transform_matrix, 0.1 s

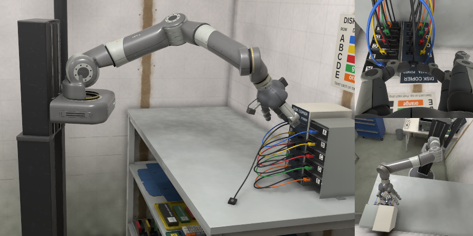R 815 -180 225, 61 25 -75, -33 94 5, 16, tips 0 -22 158, 30 108 170, 0 17 160, -30 99 175. Base. Camera 432 -1662 613, 0 97 -26, 100 2 5
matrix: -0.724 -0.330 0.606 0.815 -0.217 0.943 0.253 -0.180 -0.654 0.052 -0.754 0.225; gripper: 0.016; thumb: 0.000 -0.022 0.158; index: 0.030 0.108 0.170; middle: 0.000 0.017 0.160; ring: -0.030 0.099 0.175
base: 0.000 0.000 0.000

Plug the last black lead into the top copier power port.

matrix: -0.725 -0.321 0.609 0.825 -0.216 0.946 0.241 -0.177 -0.654 0.043 -0.756 0.218; gripper: 0.001; thumb: 0.000 -0.013 0.154; index: 0.030 0.108 0.171; middle: 0.000 0.004 0.152
